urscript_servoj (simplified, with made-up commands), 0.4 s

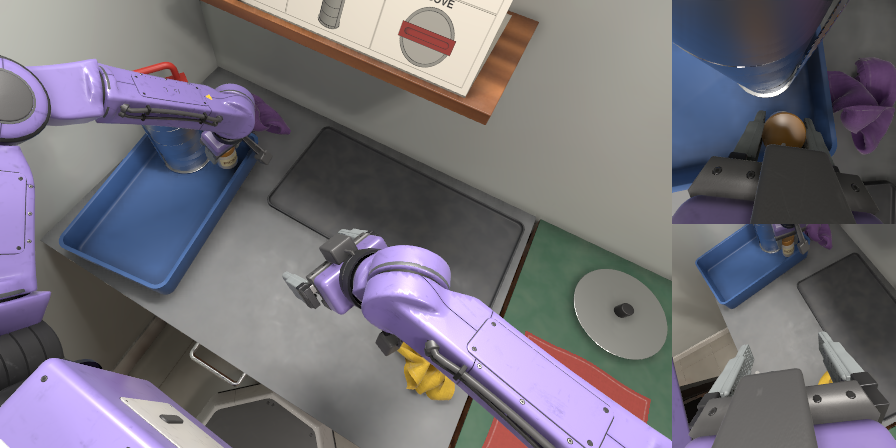R joints 127 40 74 124 -53 -52 21, 395 36 266, 17 59 -79, 96 -28 0, 94. L joints 128 34 19 90 -59 -70 138, 559 412 67, 7 42 -91, 99 -16 1, 51. Torso joints 689. Base. Camera 219 -79 798, 40 22 -89, 55 -84 4
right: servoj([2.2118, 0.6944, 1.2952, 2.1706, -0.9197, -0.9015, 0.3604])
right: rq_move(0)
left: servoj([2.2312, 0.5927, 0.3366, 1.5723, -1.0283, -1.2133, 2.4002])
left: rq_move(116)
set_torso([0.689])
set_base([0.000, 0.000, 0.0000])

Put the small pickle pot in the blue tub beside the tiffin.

right: servoj([2.2113, 0.6950, 1.2947, 2.1717, -0.9207, -0.9009, 0.3603])
left: servoj([2.2107, 0.5872, 0.3346, 1.5675, -1.0411, -1.1960, 2.4057])
left: rq_move(143)
set_base([0.000, 0.000, 0.0001])
